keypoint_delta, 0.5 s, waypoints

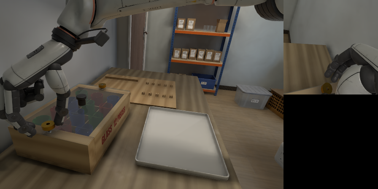R -223 246 339, 0 100 -1, -81 -1 -59, 39, tips 20 35 177, 34 95 178, 8 95 178, -14 58 90, -30 55 83. Base. Camera 376, 2 42 91, 100 -6 0

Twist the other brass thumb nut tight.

R470500473495500496505500505t501507499i500500500m500500500r500499504l501500501 B500500500
